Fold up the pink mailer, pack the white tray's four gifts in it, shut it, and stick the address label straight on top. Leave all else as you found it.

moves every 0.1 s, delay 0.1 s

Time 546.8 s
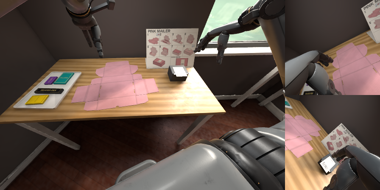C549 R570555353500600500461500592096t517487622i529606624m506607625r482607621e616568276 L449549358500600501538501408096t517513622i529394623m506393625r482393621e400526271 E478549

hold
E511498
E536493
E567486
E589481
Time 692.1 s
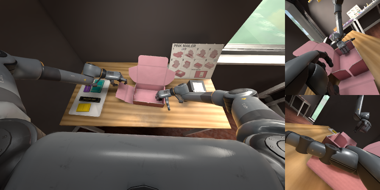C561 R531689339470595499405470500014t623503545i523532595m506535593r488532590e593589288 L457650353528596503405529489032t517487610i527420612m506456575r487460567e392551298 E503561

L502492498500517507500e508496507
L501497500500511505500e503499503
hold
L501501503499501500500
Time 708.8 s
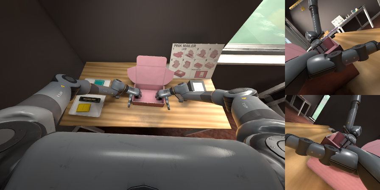C561 R531689339470596499404470499015t622502548i523533595m506535593r488532590e592589288 L488688343531595495406531511010t621493554i523467595m506466594r488468590e417587303 E503561

L500514499
L499515499
hold
Rt500501501
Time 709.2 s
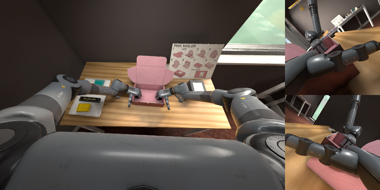C561 R531689340470595499405470499015t622502548i523533595m506535593r488532590e591589289 L488688344530595496405530512010t621493554i523467595m506466594r488468590e417587303 E503561

Rt500502501 L499515498
hold
hold
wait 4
L498514498498501501500
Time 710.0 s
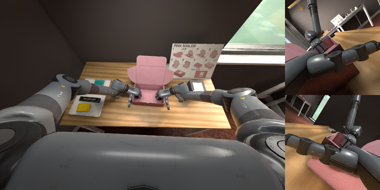C561 R530689340470595499405470499013t622504549i523533595m506535593r488532590e591589289 L488688344529596496405530512010t621493554i523467595m506466594r488468590e417587303 E503561

L497513499498501503500
L497512499498500504500
L497511499r500502498
L498511499498500501500i500502499r500503497
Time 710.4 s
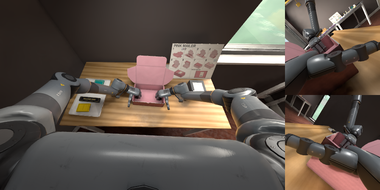C561 R530689340470595499405470499013t622504549i523533595m506535593r488532590e592589289 L487689343525597497404525512010t621493554i523467596m506466594r488467591e417585304 E503561

L497511499i500503499r500505496
Li500504498r500506495
R499505500 Li500504497r500506494
hold
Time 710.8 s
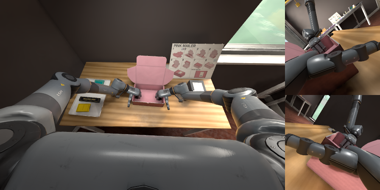C561 R530689339470596499404470499013t622504549i523533595m506535593r488532590e591589289 L487689343525597496404525513010t621493554i523468596m506466594r488468591e417585304 E503561

Li500500499r500500499
Li500499498
Lr500500498
Li500500497r500502497
L496511499499499502500i500502497r500503496
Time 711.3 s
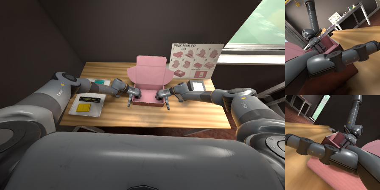C561 R530689340470596499404470499013t622504549i523533595m506535593r488532590e591589289 L487689343524597496404525513011t621493554i523466595m506466594r488467591e417585304 E503561

L496512499i500504497m500499500r500505495
L496512499499499502500
L495512499499499503500i500502500r500502499
Li500503500r500503498
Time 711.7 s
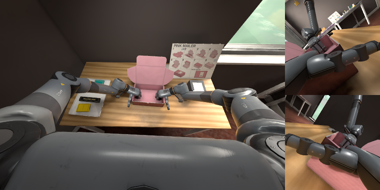C561 R530689340470596499404470499013t622504549i523533595m506535593r488532590e591589289 L487689343523597496404523513011t621493554i523466595m506465594r488467591e417585304 E503561

Li500504500m500501500r500504497
Li500506498r500505496
Li500506495r500506495
L496513500i500506492
hold
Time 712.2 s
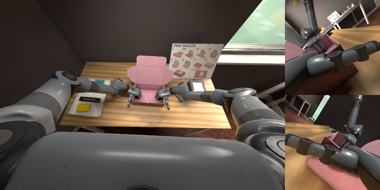C561 R530689340470596499404470499013t622504549i523533595m506535593r488532590e591589289 L487689343522597496403522513010t621493554i523468598m506466594r488467591e417584305 E503561

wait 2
R499507499
R499509499
R499510499
R499511499
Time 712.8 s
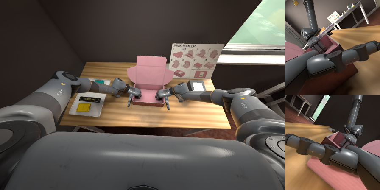C561 R530689340470596499404470499013t622504549i523533595m506535593r488532590e591589289 L487689343522597496404523514010t621493554i523468598m506466594r488467590e418585305 E503561

hold
hold
R500511499 L495511500
R499511499 L495508500
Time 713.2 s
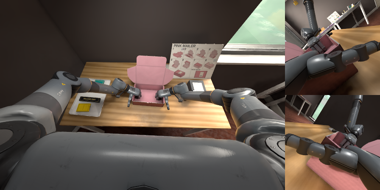C561 R530689340471596500404471499013t622504549i523533595m506535593r488532590e591589289 L487689344522597496404523514010t621493554i523468598m506466594r488467590e418585305 E503561

L495505500
L495504501
hold
L495504502
L494505502
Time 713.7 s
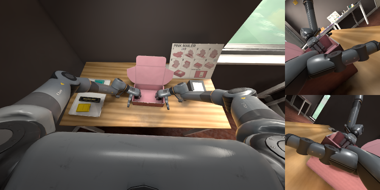C561 R530689340471596500404471499013t622504549i523533595m506535593r488532590e591589289 L486689343522598496403522513010t621493554i523468597m506466594r488468591e417584305 E503561

hold
L494506502
hold
hold
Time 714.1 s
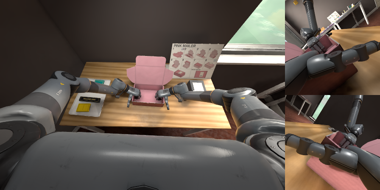C561 R530689340471596500404471499013t622504549i523533595m506535593r488532590e591589289 L486689342522597496403522513010t621493554i523468597m506466594r488469590e417584305 E503561

hold
L497506503
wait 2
R501508498499501505500 L498504502499498498500
R501506497499503507500 L499502502499497494500
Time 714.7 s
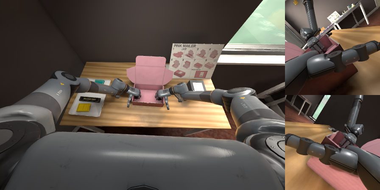C561 R530689340472596500404472499013t622504549i523533595m506535593r488532590e591589289 L486689343522597496403522513010t621493554i523468597m506466594r488469590e417584305 E503561

R501504497500503508500 L500501501499496493500i500499499r500499499
R502502497500503509500 L500500501499496492500i500496500r500497500
R502500497500504510500 L500499500499496491500i501494501r500495500
R502498497501504510500t500501501 L501499500500496491500i500498501
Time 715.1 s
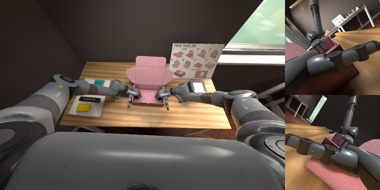C561 R529688339465594500406465502013t622504549i523533595m506535593r488532590e592590286 L488688342532595495406532510010t621493554i523468594m506466594r488468589e415587301 E503561

R501497497501503509500 L502498500500497491500i500501500r500500501
R499497498500503508500r500500499 L502498499499498491500r500502501
R499498499500502506500r500500498 Li500502500r500503500
R499499499r500500497 L500500500500499497500
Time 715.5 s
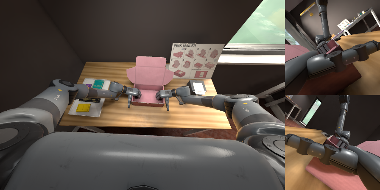C561 R529687338456590502410456506012t622505550i523533595m506535593r488532591e594593282 L488687342541591496409541506010t621493554i523466595m506466594r488466590e414591298 E503561

Rr500499497
hold
Rr500498499 L501499499
R497498501501500501500 L503498498500501497500
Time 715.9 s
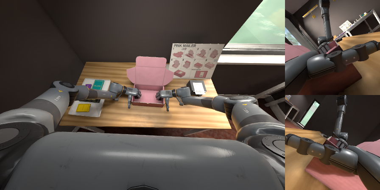C561 R529686338453588502412453507012t622505550i523533595m506535593r488532589e593593282 L489686341545589496411545505009t621493554i523468595m506466594r488468590e414592297 E503561

R495496502501500503500r500498501 L504497498501501494500
R495496501501500504500r500500502 L503496499500500493500
R497496500501500505500r500501501 L503496499500500494500
R498496500500500505500 L503495500500500495500
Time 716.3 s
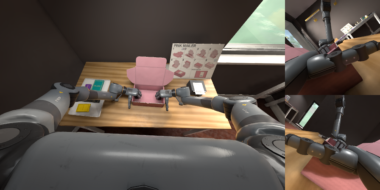C561 R527685338450586503414450506012t622505550i523533595m506535593r488530589e593594282 L490685341551586496414551506009t621493554i523468595m506466594r488468590e414593296 E503561

R498495500500500504500r500501500 L502494499500500496500
R498491500500500503500 L501491500500500497500
R499487500500500502500 L500486500500500498500
R501482500 L499481500500500500500
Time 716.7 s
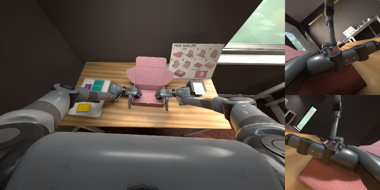C561 R526682338445583504417445506012t622505550i523533595m506535593r488532590e593594281 L491682340556583496417556506009t621493554i523468595m506466594r488468590e413593295 E503561

R502477499500500499500 L498477500500500502500
R504472499500500496500 L497472500500500504500
R506468499500500494500 L493469499500500506500
R513465497500500493500 L486466499500500507500
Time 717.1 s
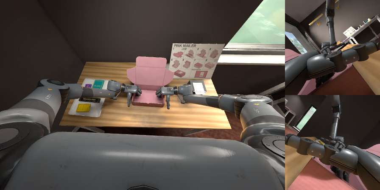C561 R527673338447584504416446506012t622505550i523533595m506535593r488532590e601587280 L490672340553584496416554506009t621493554i523468595m506466594r488468590e406586297 E503561

R520464494499500491500 L479464497500501509500
R527462491499500490500 L473462495500501510500
R527466490499500491500 L473466495501500509500
R516480494499500495500 L483481496500500505500
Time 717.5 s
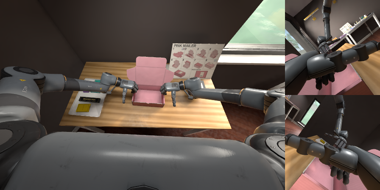C561 R536657336458591504409458506012t622505550i523533595m506535593r488532590e612570276 L482657339542591497409542506009t621493554i523468595m506466594r488468590e395568296 E503561

R505494498
L500501501
hold
hold
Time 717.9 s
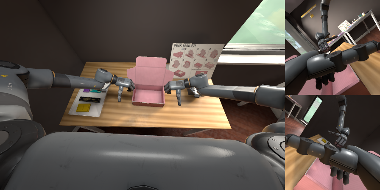C561 R540652334462593503408462507012t622505550i523533595m506535593r488532590e615564275 L477652339538593497408538506009t621493554i523468595m506466594r488468590e392562295 E503561

L500499499
R500499498 L499499498
R500499497 L499499497
L499499497
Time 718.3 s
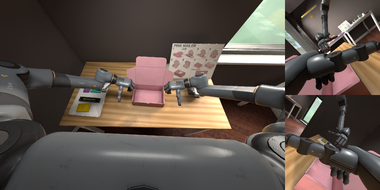C561 R540652334462593503408462507012t622505550i523533595m506535593r488532590e614564275 L477652339538592497408538506009t621493554i523468595m506466594r488468590e391562295 E503561

R500500499
hold
hold
hold
Lt496504510i500495508m500498503r500500501
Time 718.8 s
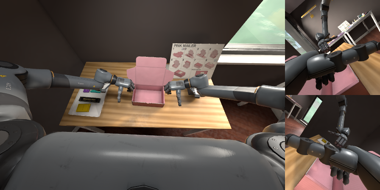C561 R540652334462593503408462507012t622505550i523533595m506535593r488532590e615564274 L477652338538592497408538506009t621493554i523468595m506466594r488468590e391562294 E503561

Lt477515536i502475525m500487514r500494510
Lt450520554i504447530m500465528r498476525
Lt422516551i505443518m500439526r496447530
Lt425505531i504456502m500449515r495443520
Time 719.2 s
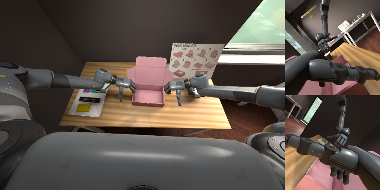C561 R540652334462593503408462507012t622505550i523533595m506535593r488532590e615564274 L477652338538592497408538506046t598508591i525441622m506451611r488460603e391562294 E503561

Lm500466502r496459506
Li501489497m500484498r498481499
Lt489499501m500492499r499487498
Lr499491498
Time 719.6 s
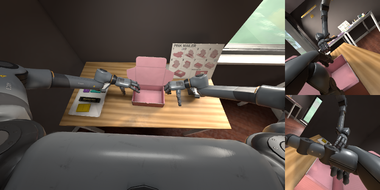C561 R540652334462593503408462507012t622505550i523533595m506535593r488532590e615564274 L477652338538592497408538506096t523513622i529396624m506395625r483401623e391562294 E503561

hold
Rt496496511i500505509m500502504
Rt478486537i502524525m500514516r500506510
Rt451480556i503546530m500538529r498524525
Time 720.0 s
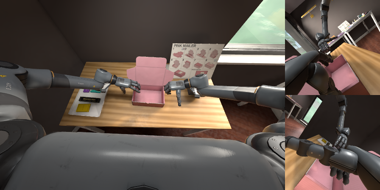C561 R540652334462593503408462507017t619502558i523536602m506536596r488532590e615564274 L477652338538592497408538506096t517513621i529394623m506393625r482393621e391562294 E503561

Rt424485554i505560517m500556526r496553531
Rt419496534i504545503m500554513r495557520
Ri502524497r496546505
Ri501511497m500516498r498519499
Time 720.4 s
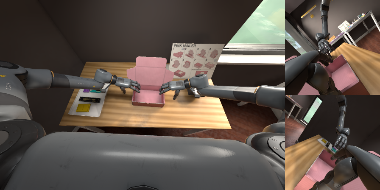C561 R540652334462593503408462507093t544484619i528595626m506591626r484581624e615564274 L477652338538592497408538506096t517513621i529394623m506393625r482393621e391562294 E503561

Rt492501500r499512498
hold
hold
hold
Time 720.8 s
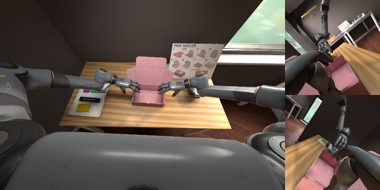C561 R540652334462593503408462507096t517487622i529605624m506607624r482607621e615564274 L477652338538592497408538506096t517513621i529394623m506393625r482393621e391562294 E503561

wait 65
R504472501500505499500 L490502504498490501500t500498501i500502501m500502500r500502500
R508444502500510499500 L480503508496479501500
R509431502500513499500 L475503508495474500500m500502500e480500476
R508433500499514500500 L475503507495474500500e481502474
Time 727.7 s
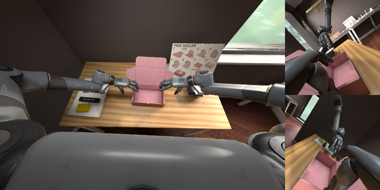C562 R542640334463593506408463514096t517487622i529605624m506607624r482607621e618556268 L473653339537593500408537491096t517511622i529395624m506394625r482395621e387562289 E503561

R510433502499515500500 L475504509495474501500
R511435504499516500500 L476505510495474501500
R513435505499518500500 L477505511495474501500
R514436504499519499500 L477505510495474501500
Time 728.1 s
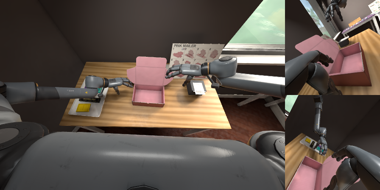C561 R546615335466593512412464531096t517487622i529605624m506607624r482607621e623539255 L464654344536593506416535459096t517511622i529396624m506395625r482395621e380564279 E503561

R515440504499522499500 L477505509496474501500
R516447504499525500500 L476504508496475501500
R517460505499526499500 L475504510495474501500
R518475506499526499500 L475504511495474501500
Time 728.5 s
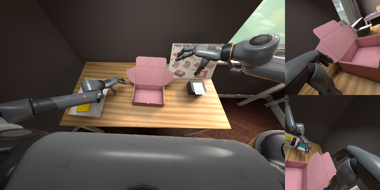C561 R553586338473594522429466561096t517487622i529605624m506607624r482607621e622529238 L453656348532594512441529425096t517511622i529396624m506395625r482395621e376576263 E503561

R518492506499526499500 L476505511496474501500
R517504506499524500500 L478504510496476501500
R513508505499518500500 L484503507497482501500
R508508503499511500500e497492501 L491502505499490501500
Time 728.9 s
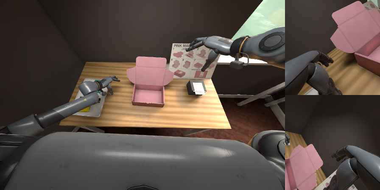C561 R560581340484594529455467583096t517487622i529605624m506607624r482607621e620524231 L442658353526595515472522407096t517511622i529396624m506395625r482395621e380590249 E503561

R505508501500506500500e495489502 L495502503499494501500
R506507500500505500500e492483501 L496501502499495500500
R505506501500505500500e488478504 L497500502499495500500
R501508500500504499500e486476508 L496500502500495500500
